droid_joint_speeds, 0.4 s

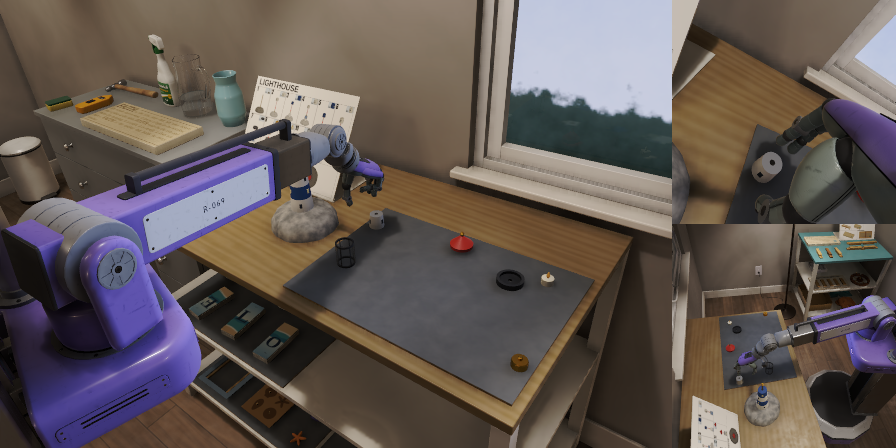R joints -18 83 81 -6 -46 21, 689 218 910, -1 12 -99, 100 4 0, 56, tips 15 12 122, 24 83 124, 6 83 123, -8 31 78, -18 32 70. Torso joints 676. Camera 23 -703 1565, 45 71 -54, 81 -58 -9

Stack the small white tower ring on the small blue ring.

[0.06, -0.10, 0.083, -0.24, 0.02, 0.04, 0.39, 0.000, 0.000, 0.000, 0.000, 0.000, 0.000, 0.000, 0.000, 0.000, 0.000, 0.000, 0.000, 0.000, 0.000, 0.000, 0.000]
